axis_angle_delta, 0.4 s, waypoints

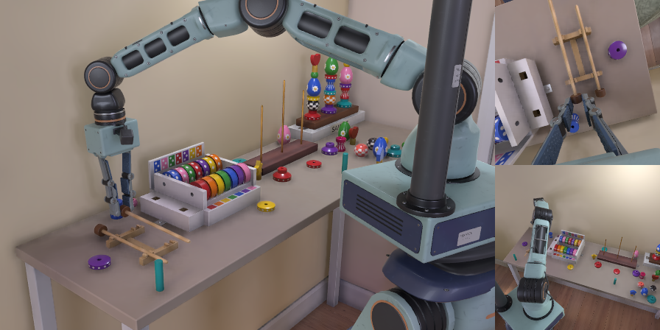R 453 478 61, -7 -3 -100, -36 93 0, 23. Base. Camera -671 772 591, 82 -44 -36, -47 -88 1

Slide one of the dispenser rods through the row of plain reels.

position: -3.6 2.3 1.8; rotation: 0.03 -0.02 1.00 28.1; gripper: 1.3
base: 0.0 0.0 0.0
